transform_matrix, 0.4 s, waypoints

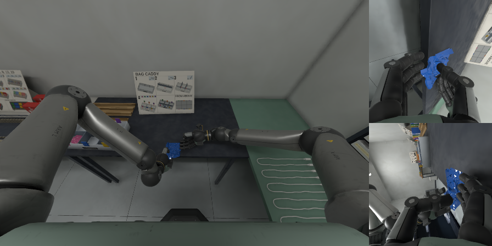R 526 29 842, 1 98 -22, -1 -22 -98, 21, tips 0 27 111, 23 66 147, 0 66 147, -23 66 146. L 453 95 777, 70 -14 -70, 71 -2 71, 26, tips 0 22 145, 23 -22 146, 0 -21 146, -23 -20 147. Base. Head 0 49. Camera 133 -1 1431, 66 0 -75, 0 -100 0
right matrix: 1.000 -0.007 0.010 0.526 -0.012 -0.216 0.976 0.029 -0.005 -0.976 -0.216 0.842; gripper: 0.021; thumb: 0.000 0.027 0.111; index: 0.023 0.066 0.147; middle: 0.000 0.066 0.147; ring: -0.023 0.066 0.146
left matrix: 0.109 0.709 0.697 0.453 0.991 -0.020 -0.135 0.095 -0.082 0.705 -0.704 0.777; gripper: 0.026; thumb: 0.000 0.022 0.145; index: 0.023 -0.022 0.146; middle: 0.000 -0.021 0.146; ring: -0.023 -0.020 0.147
base: 0.000 0.000 0.000
head: 0.000 0.852

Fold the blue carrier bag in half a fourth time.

right matrix: 1.000 -0.006 0.010 0.525 -0.011 -0.216 0.976 0.033 -0.004 -0.976 -0.216 0.842; gripper: 0.020; thumb: 0.000 0.027 0.109; index: 0.023 0.066 0.146; middle: 0.000 0.065 0.147; ring: -0.023 0.065 0.147
left matrix: 0.110 0.709 0.696 0.452 0.990 -0.019 -0.136 0.095 -0.084 0.705 -0.705 0.779; gripper: 0.059; thumb: 0.000 0.041 0.145; index: 0.023 -0.040 0.147; middle: 0.000 -0.039 0.147; ring: -0.023 -0.039 0.147
